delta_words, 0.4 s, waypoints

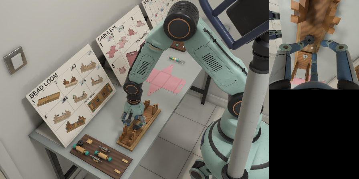R -3 1027 813, 1 100 0, -70 1 71, 44, tips 0 -30 146, 26 15 146, -26 15 146. Base. Camera 1070, 0 71 71, 100 0 0

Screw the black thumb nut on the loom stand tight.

R left 33 near 15 tipaway 0 open 1t500500500i501500500m500500500 B500500500
